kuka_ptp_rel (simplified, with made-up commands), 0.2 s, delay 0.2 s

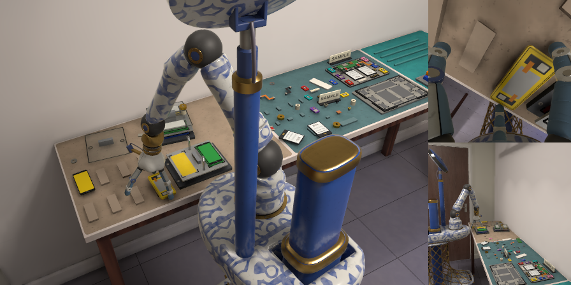R joints -21 25 11 128 10 21 116, 367 223 29, 1 17 -99, -8 -98 -17, 142, tips 0 -82 147, 71 41 147, -71 41 147. Torso joints 550. Base. Camera -598 571 1046, 65 -41 -64, -56 -83 -4

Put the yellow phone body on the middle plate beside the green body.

PTP_REL {A1 -0.04, A2 0.11, A3 -0.02, A4 -0.04, A5 0.00, A6 -0.07, A7 0.01}
SET_index({index_x -2.0, index_y -0.9, index_z -1.1})
SET_middle({middle_x 1.0, middle_y 0.4, middle_z -1.2})
